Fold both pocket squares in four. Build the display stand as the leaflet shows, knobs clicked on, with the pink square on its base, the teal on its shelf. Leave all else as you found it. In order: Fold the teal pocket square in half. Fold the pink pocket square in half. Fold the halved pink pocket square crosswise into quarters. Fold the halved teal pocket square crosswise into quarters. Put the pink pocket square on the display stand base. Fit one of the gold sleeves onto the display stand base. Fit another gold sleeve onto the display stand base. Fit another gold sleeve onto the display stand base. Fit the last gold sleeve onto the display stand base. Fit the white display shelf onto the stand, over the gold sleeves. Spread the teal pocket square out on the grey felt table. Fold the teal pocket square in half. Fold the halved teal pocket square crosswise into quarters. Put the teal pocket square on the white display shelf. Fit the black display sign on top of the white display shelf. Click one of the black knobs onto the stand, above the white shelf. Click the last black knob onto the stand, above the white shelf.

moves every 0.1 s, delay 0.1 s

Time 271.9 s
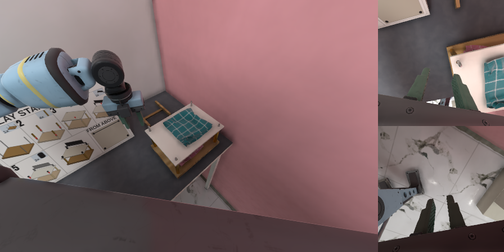C550 R579724218500600500599500486022e619603218 L447596332501600500597499523041e382545295 E508550

L444500481500513501500
L445500481500513500500
L446500481500513500500
L445500481500514500500
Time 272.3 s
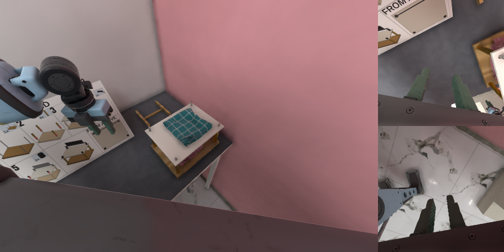C550 R579724218500600500599500486022e619603218 L422596324501600500600499503041e365545275 E508550

L445500481500514501500
L444500481500513501500
L444500481500513500500
L445499481500514500500
